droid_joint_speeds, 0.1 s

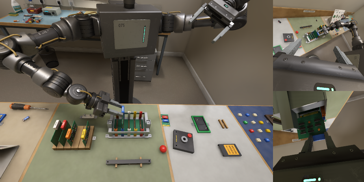R joints 90 57 -112 116 -14 10 73, 509 -154 132, 22 83 -50, -97 26 0, 39. L joints 109 57 -54 117 -71 33 -50, 452 198 471, 26 -77 -58, -79 -51 33, 110. Torso joints 737. Base. Camera 873 -222 639, -66 26 -71, 29 95 7

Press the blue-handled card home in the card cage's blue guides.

[-0.07, -0.03, -0.02, -0.05, 0.05, 0.00, -0.06, 0.74, 0.00, 0.00, 0.00, 0.00, 0.00, 0.00, 0.00, 0.00, 0.001, 0.000, 0.000, 0.00]
